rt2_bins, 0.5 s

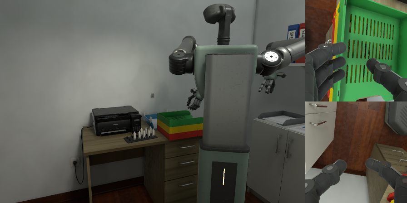R 451 -419 380, 1 0 -100, -71 70 -1, 27, tips 0 -23 145, 23 101 131, 0 22 146, -23 103 129. L 418 150 260, 7 55 -83, 81 46 37, 30, tips 0 25 145, 23 -23 146, 0 -23 147, -23 -23 146. Base. Camera -1069 201 582, 97 16 -19, 16 -99 -1

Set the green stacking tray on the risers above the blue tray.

0 128 128 128 128 128 128 200 128 128 128 128 128 128 128 128 128 128 128 128 128 128 84 128 128 128 195 128 128 128 128 128 128 128 128 128 128 128 128 128 128 128
